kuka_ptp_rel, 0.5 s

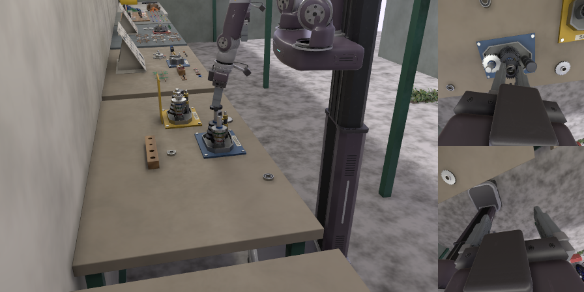R joints 54 27 -6 135 1 24 -55, 239 -434 311, 0 0 -100, 0 -100 0, 94. L joints -16 4 77 82 -18 5 26, 379 105 171, 20 -2 -98, -13 -99 0, 24. Torso joints 919. Base. Camera 394 1502 648, -1 -90 -43, -100 2 -1

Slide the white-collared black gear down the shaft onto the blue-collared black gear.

R: PTP_REL {A1 0.04, A2 -0.01, A3 0.01, A4 0.02, A5 0.02, A6 -0.02, A7 -0.07}
L: PTP_REL {A1 0.34, A2 2.04, A3 2.58, A4 -3.94, A5 -1.48, A6 -0.54, A7 1.16}
L: GRIP(0.0)
